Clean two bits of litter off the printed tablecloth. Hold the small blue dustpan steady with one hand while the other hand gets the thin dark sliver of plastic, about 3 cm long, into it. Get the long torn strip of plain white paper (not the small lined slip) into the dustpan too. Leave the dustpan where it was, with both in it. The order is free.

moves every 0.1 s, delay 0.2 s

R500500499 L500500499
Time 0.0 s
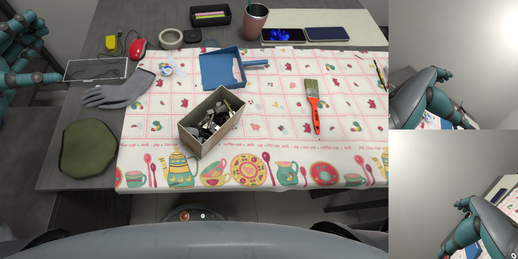C563 R575546301418491556557493582096t515488623i521606624m504606625r487607622l472604602e573609230 L437556311589494545545523414096t515512623i521394624m504394625r487393622l472396602e423609221

hold
Ri501500500r500489501l500498501
Ri502500500m501500500r500458494l502476507
Rm502500500r502437467l506446496
Rm502500500r503451448l507440468
Ri501500500l505464455
Rl501490466
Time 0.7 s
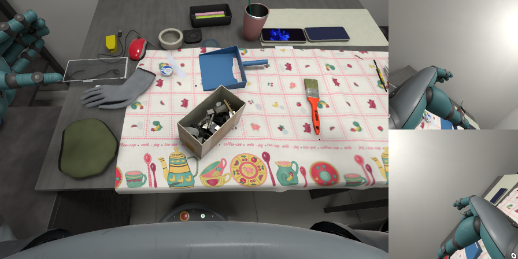C563 R575546301418491556557493582096t515488623i523605624m505606625r488560612l474574609e573609230 L437556311589494545545523414096t515512623i521394624m504394625r487393622l472396602e423609221

Rl500501485
Rr500501495
Rl500501497 Lm500502500
Li498500500m500519499r500511501l500502501
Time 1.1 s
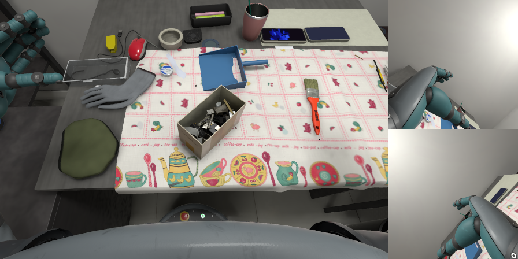C563 R575546301418491556557493582096t515488623i524605624m506606625r490539570l478538562e573609230 L437556311589494545545523414096t515512623i521394624m504394625r487393622l472396602e423609221

Li496500500m500544485r500542494l502524507
Li495500500m502554462r502563467l506554496
Lm502539457r503549448l507560468
Li498500500m502516471r502521458l505536455
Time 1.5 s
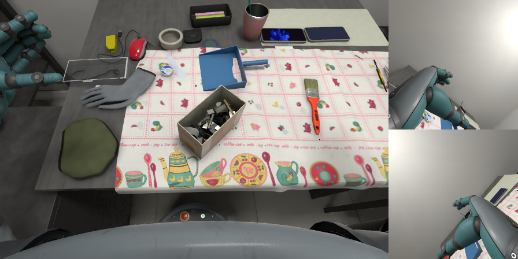C563 R575546301418491556557493582096t515488623i524605624m506606625r490540566l478539560e573609230 L437556311589494545545523414091t515512623i519395624m504418622r487412622l472404606e423609221

Ll501510466
Lm500501494l500499485
Ri500498501 Li500501500m500500495r500499495
R499503503500499499500t500506501i500491501m500494500 L500500499498501500500t500494502i500506502r500499496l501499497
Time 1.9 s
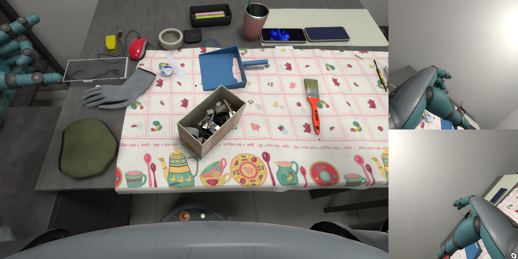C563 R575546301418491556557493582096t515488623i524605624m506606625r490540566l478539559e573609230 L437556311589494545545523414071t515512623i515395624m506456579r490461571l479462566e423609221

R497509510499498497500t500511501i500486501m500488500 L502501500494504499500t500489501i500511501
R496513516498497495500t500512501i500488500m500488500 L503503501489506498500t500489501i500515498l500500499
R496516520497496494500t500513500i500490500m500488500 L504504502486507498500t500490499i500511495
R496519523497495493500t500512500i500489500m500488500 L504505503485507497500t500491495i500510488
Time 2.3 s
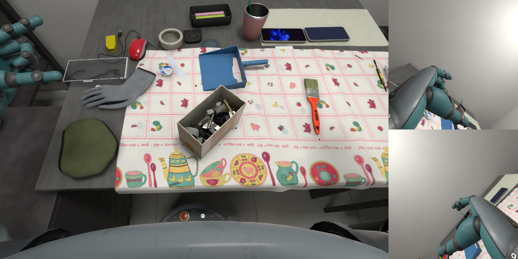C563 R574548303417494555555493583089t515494624i524595626m506600625r490540566l478539559e573609231 L438556311590495543543519412062t515506625i515401626m506456574r490460566l479461560e421608221

R495522525497495492500t500513500i500489500m500488500 L504505503484506497500t500489489i501511485
R495523526497495492500t500512500i500489500m500488500 L504505502484506497500t500489484i501511489
R495522526497495492500t500509500i500495500m500495500 L503505502483505497500t501490487i501510495
R494523527496495492500t500503500i500496500m500495500 L502505503483503497500t501489493i501509499
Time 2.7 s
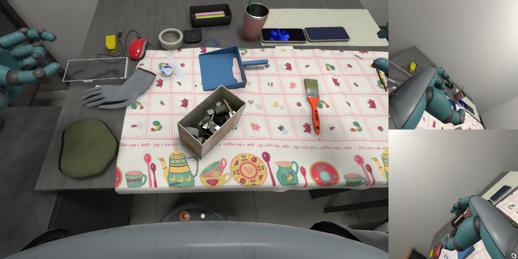C563 R572557313413505548548491587058t515510624i524581626m506584625r490540566l478539559e575608234 L440558312594500534534496406038t516492619i516420613m506456574r490460566l478461560e411602222

R494523527496494492500t500502500m500496500 L501505503483502497500t501490497
R495523527496495492500t500502499i500497499m500497499 L500505502482501496500t501492499
R495522527497495492500t500509499i500495499m500495499r500500497l501500498 L501505502482500496500t500498499i501504498m500500499r500500499l501500499
R494522527497495492500t500501500i500499500m500499500r499500500l501500500 L501505502483499497500t499504500i500502500m501500500r501500500l501500500
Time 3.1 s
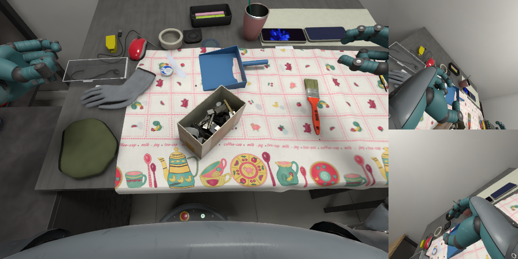C563 R576563329410518539538491592042t515518624i524574626m506576625r490540566l478539559e586601243 L448556316596504529528469409019t517478607i517431608m506456574r490460566l478461560e409589226

R494523527496495492500i500502501m500501501r500500501 L500504503483498497500t500499500m500500501r500500501
R495523527496495492500l500500501 L500505502483498496500t501497500m500500501r500500501
R495522527497495492500i500502500 L500505502483497496500t501496500
R494522527497495492500 L499505502483496496500t500498499i501504498m500500499r500500499
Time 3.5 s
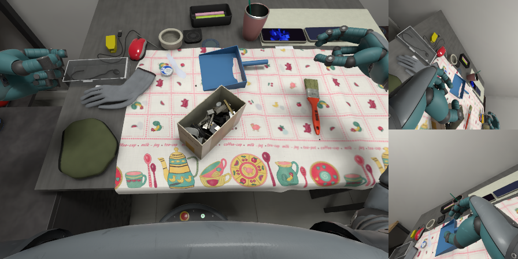C563 R574574341410531529528492596037t515521624i524572625m506573625r490540566l479539559e589598251 L448559318596506529527444422016t516477606i517434608m507457574r491460566l479461559e402581228

R494522527497495492500 L499505502483495496500t500493497i501509496m500500497r500500497l500500498
R494522528497495492500 L500505501483494496500t500499500i500501500m500500499r500500499l499500500
R494522528497495492500 L501505501484494497500i499496502m500500501r500500501l500500501
R494522526497496492500 L501506501484494497500i499495502
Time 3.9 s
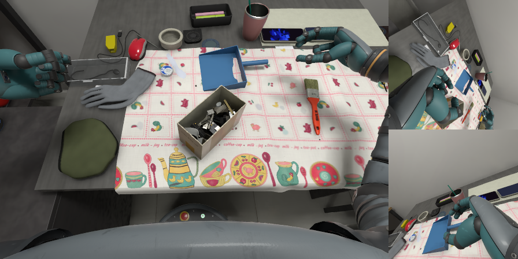C563 R571585353412543519518494598040t515520624i524574625m506574626r490540566l479539559e590593262 L448561319594507533526424441009t517471605i518438606m506457573r490460565l479461559e397573231

R494521525497496492500 L501506501484493496500t500501501
R495518522497496493500 L501506501484492496500
R495515519498496494500 L501507500484492497500
R496513516498497495500 L502507500485492497500
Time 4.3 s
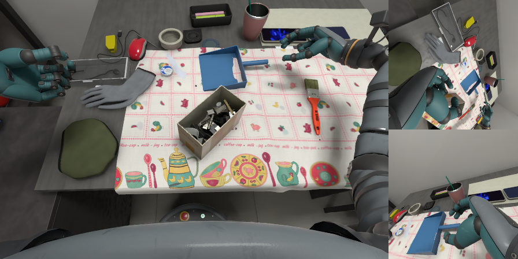C563 R568596365417554510510497599040t515520624i524574625m506574626r490540566l479539559e588587275 L448564320591511540526410465011t517472606i517435608m506457574r490460566l479461560e394564233

R497510512498498496500 L503507500485492497500
R498506507 L502505499489494498500
R499502502500500499500 L501502498495497499500
L500500498
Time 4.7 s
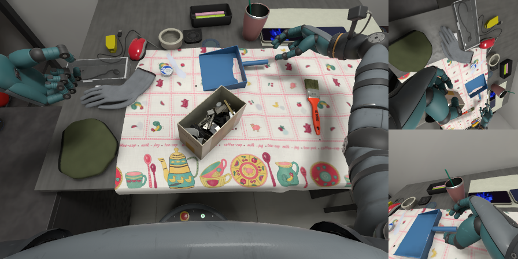C563 R567602373421561503504500600040t515520624i524574625m506574626r490540566l479539559e585581284 L449568321586517548524403491011t517472606i517434608m506457574r490460566l479461560e392555235

hold
hold
hold
hold
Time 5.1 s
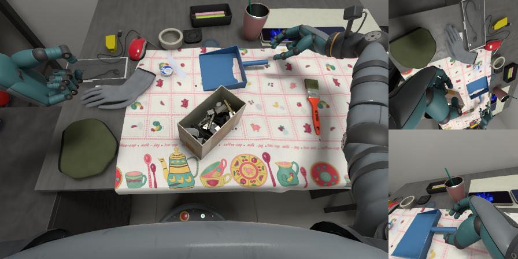C563 R566603373421561503504500600040t515520624i524574625m506574626r490540566l479539559e584580285 L449569321585519549523403496011t517472606i517434608m506457574r490460566l479461560e391553236

R501499498 L501499497
hold
L500499498
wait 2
R494510500t500503500i500496500m500496500 L502503499494496498500t500499500i500501500
R488520501i500498500m500498500 L504507499487492497500
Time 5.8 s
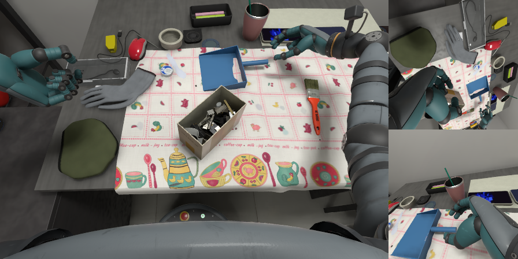C563 R567603373421561503504500600040t515520624i524574625m506574626r490540566l479539559e584580285 L449568321585519549523403496011t517472606i517434608m506457574r490460566l479461560e391553236

R485524502t501509498i500496499m500495498r500500498l500500498 L505509498485491497500
R486523501t500501500i500499500m500499500r499500500l501500500 L506509498485491497500
R488519500t500504499i500497499m500497499r500500499l501500500 L507509497485491497500
R492513500t499498501i500499500m500499500r500500501l500500501 L507510497485490498500e504467512
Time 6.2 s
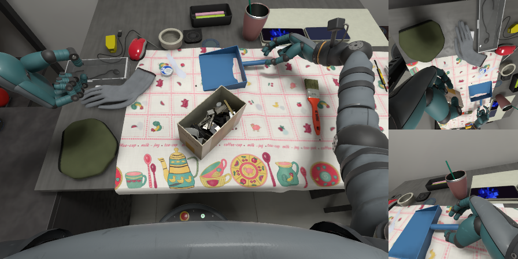C563 R562611374421561503504500600030t516526623i524571625m506570625r490540565l479539558e581582285 L451572321580525555518403517010t517471606i517435608m506457574r490460566l479461560e391545238

R496507500t500502501i500496500m500496500 L509510496485490498500e506471515
R499502499t500502501 L510510496485491498500e508473518
Rt500504500i500497500m500496500 L511510495485491498500
Rt500505500i500496500m500496500 L512511494485491498500
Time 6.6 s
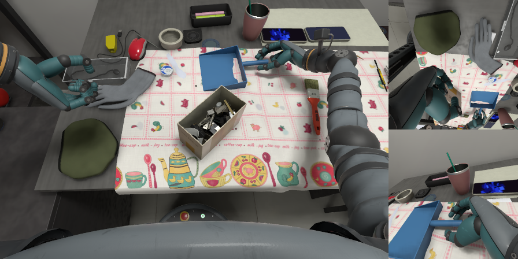C563 R559616375421561503504500600027t515526624i524568625m506567625r490540566l479539559e579584286 L454577321572535559510410541010t517471606i517435608m506457574r490460566l479461560e392531243

Rm500496500 L514511493485491499500
Rt500504500i500496500m500496500 L515511493484491499500
Rt500504500i500496500m500496500 L516512492484491500500
Rt500504500i500496500m500496500 L517512491485491500500
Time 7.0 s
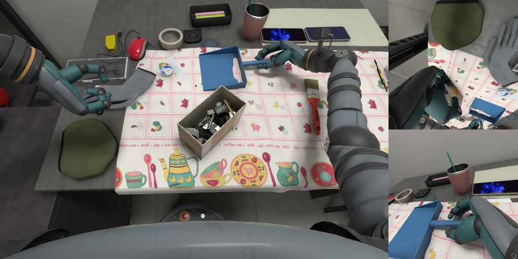C563 R559616375421561503504500600017t515531624i524563625m506563625r490540566l479539559e579584286 L459582319565548559501422562010t517471606i517435608m506457574r490460566l479461560e396521251

Rt500502500i500496500m500501500 L518512488485492500500
Rt500499500i500496500m500501500 L519512487484492501500
Rt500501499i500499500m500499499 L520512486484492502500
Rt500509498i499498499m500495499r500500499 L521512484484492503500
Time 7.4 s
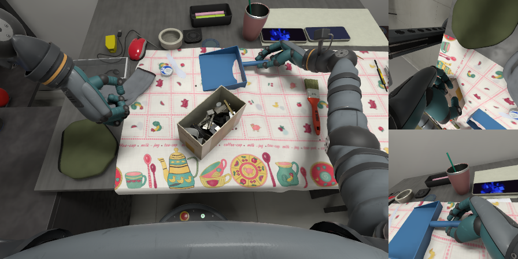C563 R559616375421561503504500600012t515533625i524559625m506562625r490540566l479539559e579584285 L467589315556562554491439579010t517471606i517435608m506457574r490460566l479461560e403514261

Rt501514496i499496498m500493498r500500497l501500497 L521512482484493503500
Rt501512496m500495498 L520513481485493504500e518501524
Rt501512496i499495498m500494497r500500497 L520512479485493505500e515507523
Rr500500497l501500498 L519512477484493506500e514510522
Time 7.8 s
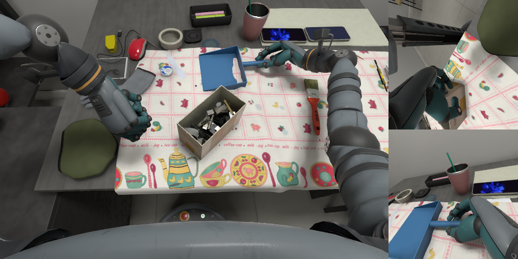C563 R559616375421561503504500600010t515535624i524559625m506560625r490540564l479539558e578584285 L476595307547577543483460590010t517471606i517435608m506457574r490460566l479461560e412510271

Rr500500497l501500498 L518512476485494507500e516509522
Rt501512496m499493497r500500497l500500498 L516511475486494507500e516510520
Rt501513496r500500497l500500498 L514511474486494508500e513515519
Ri499494498l500500498 L512511473486494510500e507525519
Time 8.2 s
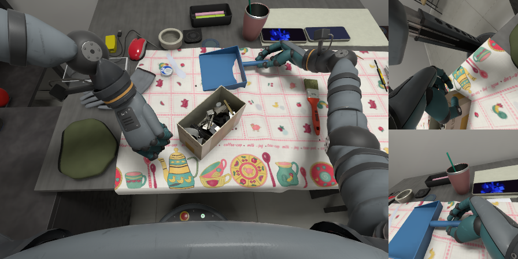C563 R559616375421561503504500600010t515535624i523558625m506560625r490540561l479539555e578584285 L484601297534590528476480595010t517471606i517435608m506457574r490460566l479461560e419513281

Rm500493497r500501498l500501498 L508509475488495510500e502528515
Rt501514496 L503505484494497506500e500519508
Rr500501499l500501499 Le499507502
Rt501514495r499501499l500501499
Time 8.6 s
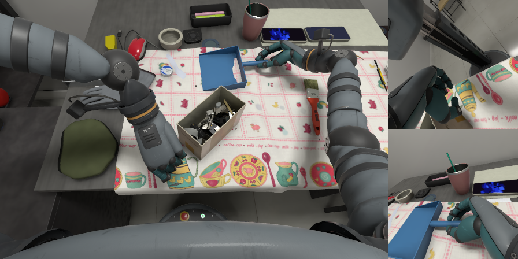C563 R558617375421561503504500600009t515535624i524558625m506560625r490540558l479540552e578584285 L488606286519597512471494595010t517471606i517435608m506457574r490460566l479461560e423521289

Rm500492497
Rt501515495r500501499l500501499
Ri499493498r500502499
hold
Rm499491496
R498498498t502516494 L499500499
hold
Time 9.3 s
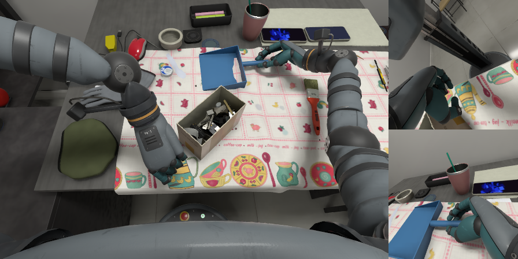C563 R559616375421561503504500600009t515535624i524558625m506560625r490543556l478542551e578584285 L488606285519597512470494595010t517471606i517435608m506457574r490460566l479461560e422523289

hold
hold
hold
hold
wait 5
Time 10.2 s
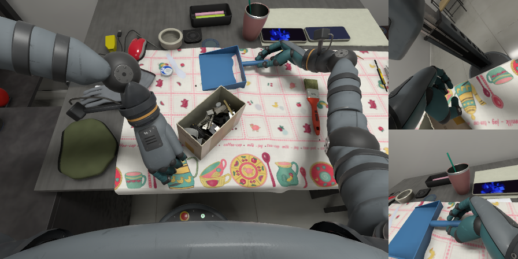C563 R558616374421561503504500600009t515536624i524558625m505560625r490543556l478542551e578584285 L488606285519597512470494595010t517471606i517435608m506457574r490460566l479461560e422523289

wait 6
L499500500
L497500501500499500500
L494499502500498501500
L490499505501497502500
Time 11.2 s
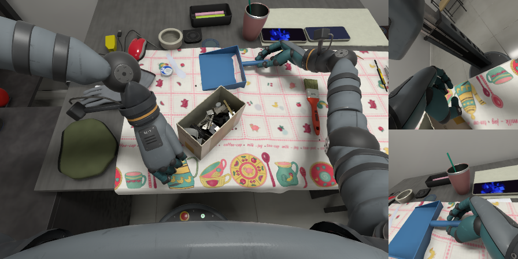C563 R558616374421561503504500600009t515536624i524558625m505560625r490543556l478542551e578584285 L488606286519597512470494595010t517471606i517435608m506457574r490460566l479461560e422523289

L487498507502495503500
Rt501515495i498492497 L483497509503494503500e493492491
L480497510503493504500e491491489
L477496511503491504500e490491487
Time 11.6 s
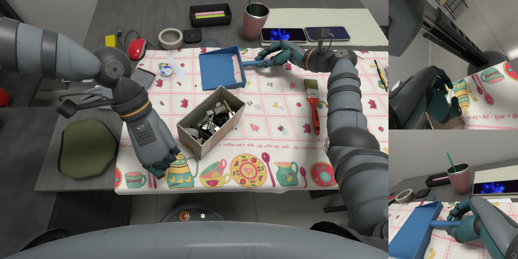C563 R558616374421561503504500600009t515535624i524558625m505560625r490543556l478542551e578584285 L483605289515598515464491593010t517471606i517435608m506457574r490460566l479461560e420522287

L474495511503490504500e488491485
L472494511503489504500e487491483
L469493510503488504500e486492480
L468492509503487504500e485493477
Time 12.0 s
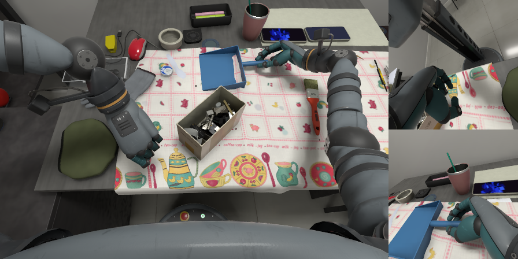C563 R558616374421561503504500600009t515535624i523558625m505560625r490543556l478542551e578584285 L472603294507598520452485587010t517471606i517435608m506457574r490460566l479461560e415517280

L467492507503486503500e485495476
L467493505503485503500
L468493503503484502500
L470494500502484500500e484503471
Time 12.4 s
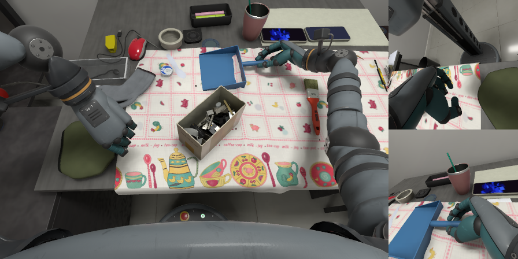C563 R558616374421561503504500600009t515535624i523558625m505560625r490543556l478542551e578584285 L458600298498597525436479574010t517471606i517435608m506457574r490460566l479461560e407514269

L473496497501484498500e486506472
L477498495500484497500e486510473
L481500494500485495500e486514473
L487502493500487493500e487518474
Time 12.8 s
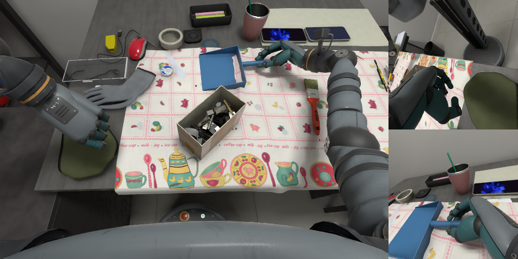C563 R558616374421561503504500600009t515535624i523558625m505560625r490543556l478542551e579584285 L444598298493596526417480553010t517471606i517435608m506457574r490460566l479461560e398517252

L493504491499488492500e489523478
L499506491498489491500e490527481
L506508492497491490500e492531487
L512509492497494489500e494533490
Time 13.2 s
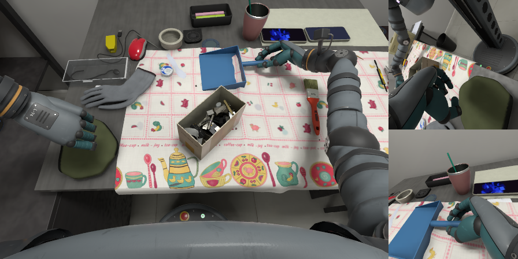C563 R558616375421561503504500600009t515535624i523558625m505560625r490543556l478542551e579584285 L440599295500597524408490538010t517471606i517435608m506457574r490460566l479461560e394525243

L518510492497497488500e496536495
L525509493497499488500
L529508494496502488500e499538506
L534507494496505489500
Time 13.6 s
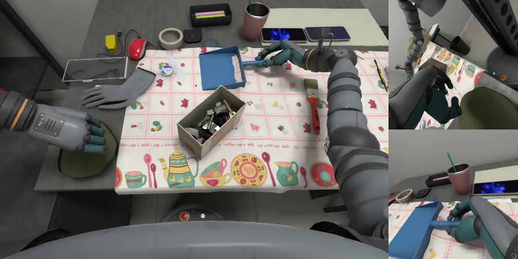C563 R558616375421561503504500600009t515535624i523558625m505560625r490543556l478542551e579584285 L448603293515597520405509530010t517471606i517435608m506457574r490460566l479461560e391538238

L540505494496507489500e506540519
L540503493497509490500e508531522
L538501493498511492500e510525526
L537499491498513495500e512522530
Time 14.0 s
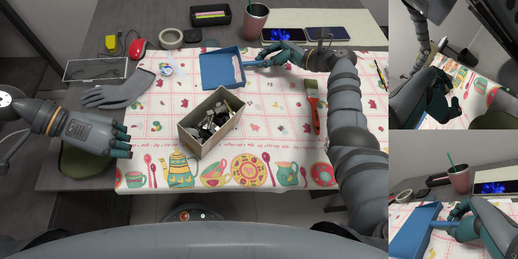C563 R558616375421561503504500600009t515535624i523558625m505560625r490543556l478542551e579584285 L464606291532594512411526537010t517471606i517435608m506457574r490460566l479461560e392554242

L536498490498514497500e514518533
L533498489499514498500e515512533
Rm500490495 L529499487499515500500e516507533
L525500486500515502500e517503533
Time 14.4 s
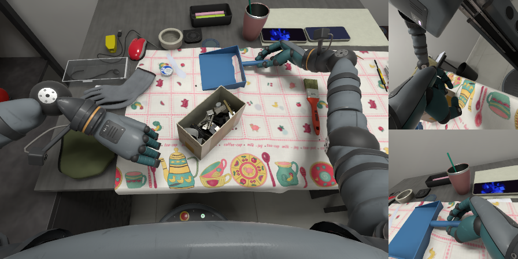C563 R558616375421561503504500600009t515535624i523558625m505560625r490543556l478542551e579584285 L481606287540591501422534553010t517471606i517435608m506457574r490460566l479461560e397564255

L520500487501515503500e517498532
L516501487501515504500e517496530
L512502488502514506500e518492529
L508503489503513507500e517489526
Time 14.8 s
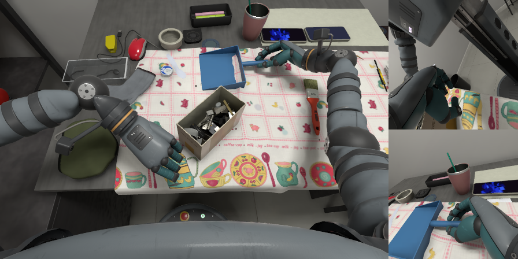C563 R558616375421561503504500600009t515535624i523558625m506560625r490543556l478542551e578584285 L491606281536593492436531570010t517471606i517435608m506457574r490460566l479461560e404565269

L504503490503512507500e516488523
L502504491503511508500e515487521
L499504493503510508500e516486519
L497504495503509508500e514486516
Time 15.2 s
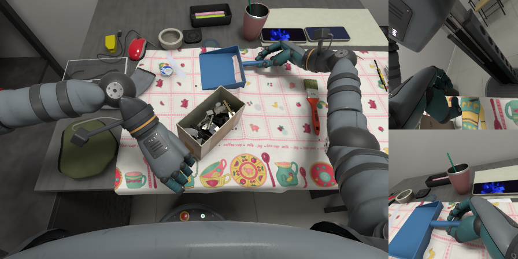C563 R558616374421561503504500600009t515535624i523558625m506560625r490543556l478542551e578584285 L494608276524597490448521583010t517471606i517435608m506457574r490460566l479461560e411561281

L496504496503507507500e514489513
L496503497503506507500e511489511
L495503497502505506500e510490509
L496502498502504505500e508492507
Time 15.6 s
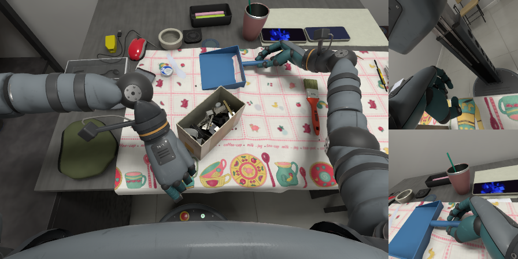C563 R558616374421561503504500600009t515535624i523558625m506560625r490543556l478542551e578584285 L492610274511599492457511590010t517471606i517435608m506457574r490460566l479461560e417555288

L496502499502504504500e508494506
Le504496503
L498500499501501501500
hold
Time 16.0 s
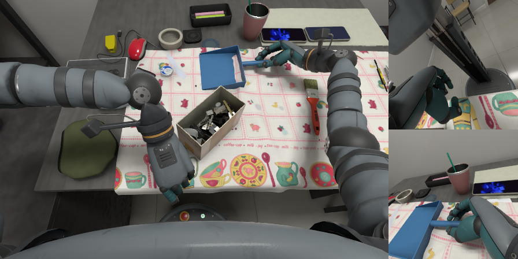C563 R558616374421561503504500600009t515535624i523558625m506560625r490543556l478542551e578584285 L490611274503600495462506592010t517471606i517435608m506457574r490460566l479461560e420551291

L499500499
hold
hold
hold
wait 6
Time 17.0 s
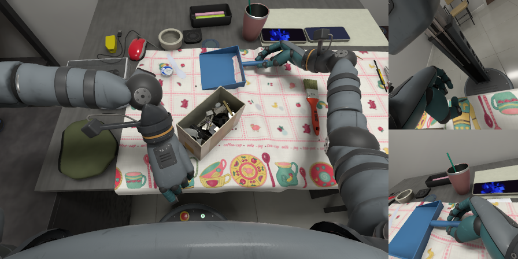C563 R558616374421561503504500600009t515535624i523558625m506560625r490543556l478542551e578584285 L490611274502600495463505593010t517471606i517435608m506457574r490460566l479461560e421550291

hold
hold
hold
hold
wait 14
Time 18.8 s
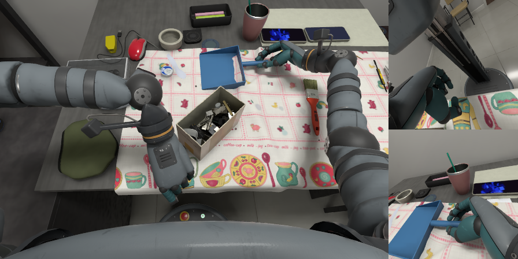C563 R558617374421561503504500600009t515535624i523558625m506560625r490543556l478542551e578584285 L490611274502600495463505593010t517471606i517435608m506457574r490460566l479461560e421550291

L503511501i500501500
L507522502t500497499i500503499m500500499r500500499l500500499
L507526502t500499500i500502500m500500501l500500499
L504525501500500500500t500498499i500502499m499500500
L502520500t501495498i501505498m500500498r500500498l500499498
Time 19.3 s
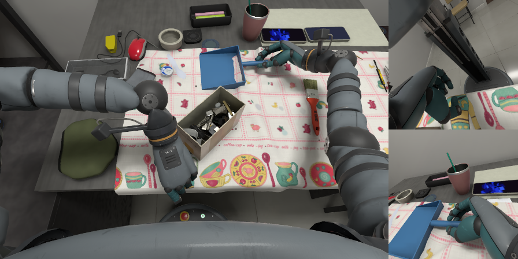C563 R558617374421561503504500600009t515535624i523558625m506560625r490543556l478542551e578584285 L492618275502600495463505593008t517469606i518437607m506457574r490460566l479461559e423553293

L500514499t500501500i500501500m500499500r500500501l500500501
L499507499t500498500i500503500m500500499r499500500l501500500
Lt500502501i500498501m500500502r500500501l500500501
hold
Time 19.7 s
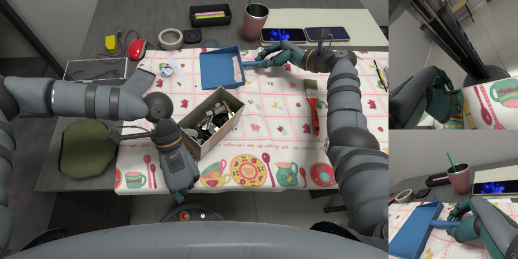C563 R558617374421561503504500600009t515535624i523558625m506560625r490543556l478542551e578584285 L493626276502600495463505593005t518467605i518439607m506456573r490460565l479461559e425558293

Lt500501501
hold
L499501499
hold
L499502499
hold
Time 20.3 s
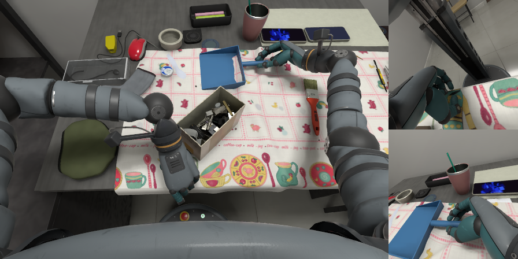C563 R558617374421561503504500600009t515535624i523558625m506560625r490543556l478542551e578584285 L493626276502600495463505593005t518467606i518438608m506457574r490460566l478461559e425558293

hold
Lt500501501
hold
Lt500502501
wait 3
L499500499t500502502
L499499500
L499499501
L498500503
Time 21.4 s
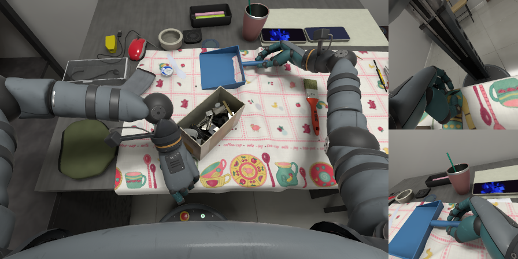C563 R558617374421561503504500600009t515535624i523558625m506560625r490543556l478542551e578584285 L493626276502600495463505593006t518468606i518438608m506457574r490460566l478461559e425559293

L498501502t499500501
L499502500
hold
L499503499t500501501
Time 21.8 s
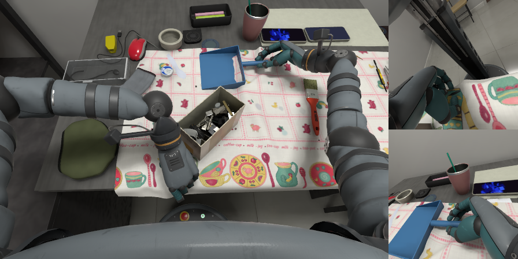C563 R558616374421561503504500600009t515535624i523558625m506560625r490543556l478542551e578584285 L492626277502600495463505593006t517469607i518438608m506457574r490460566l478461559e425558293

hold
hold
hold
hold
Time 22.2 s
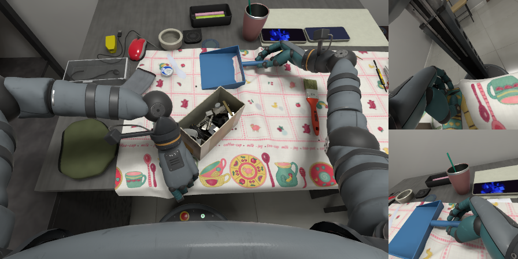C563 R558617374421561503504500600009t515535624i523558625m506560625r490543556l478542551e578584285 L492626277502600495463505593005t517467606i518438608m506457574r490460566l478461559e425558293

Lt500499501i500503500
Lt500496500i500505500
L500501498
Li500505500
